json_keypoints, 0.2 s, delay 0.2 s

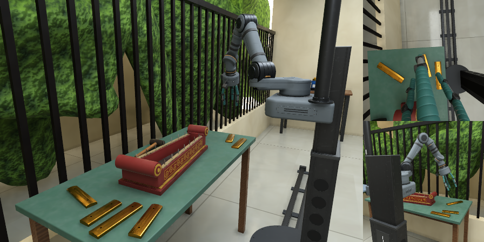R 470 -264 257, 9 -37 -92, -77 -61 17, 77. Base. Camera -100 1303 526, 50 -83 -24, -86 -52 -1
{"arm": {"points": [459.3, -219.6, 367.3, 507.4, -235.0, 248.3, 432.7, -293.9, 264.8]}, "base": [0.0, 0.0, 0.000]}

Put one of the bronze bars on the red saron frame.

{"arm": {"points": [459.3, -219.9, 364.9, 504.9, -234.6, 244.8, 433.5, -296.6, 264.0]}}
